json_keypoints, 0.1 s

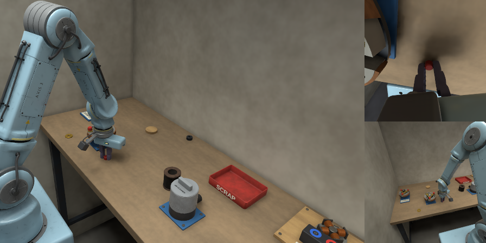R 393 104 16, 0 1 -100, 51 -86 -1, 15. Camera -22 -714 633, 62 64 -46, 75 -66 9
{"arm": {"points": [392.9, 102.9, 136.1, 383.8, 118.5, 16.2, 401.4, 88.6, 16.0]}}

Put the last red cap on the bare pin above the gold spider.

{"arm": {"points": [392.9, 102.9, 139.1, 387.5, 112.2, 19.2, 397.7, 95.0, 19.0]}}
